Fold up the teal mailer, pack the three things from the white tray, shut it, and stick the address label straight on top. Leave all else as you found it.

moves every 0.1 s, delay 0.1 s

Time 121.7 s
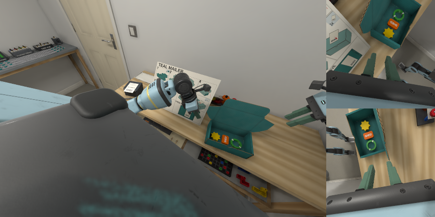C548 R633597320472595514547501588031e605555248 L550617343550586492488498401024e453601335 E540549

B507482527
B505487521
L499500500 B503491515
B502495508
hold
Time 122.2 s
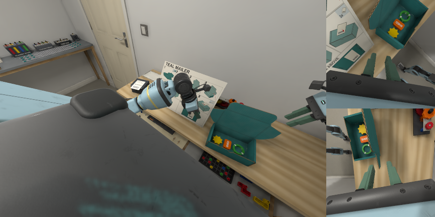C548 R633597320472595514547501588031e605555249 L550617343550586492488498401024e453601335 E540549

hold
hold
hold
hold
R503500493500501500500 L510498504500506498500
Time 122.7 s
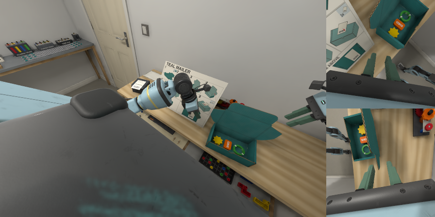C548 R633597320472595514547500588031e605555248 L550617343550586492488498401024e454601335 E540549

R505500485500502500500 L520496510499514496500
R507501480500503500500 L529493517499520495500
R506501482 L533491522499523495500
R503500490500501500500 L530492518500519495500
R501500497 L522494512500513496500
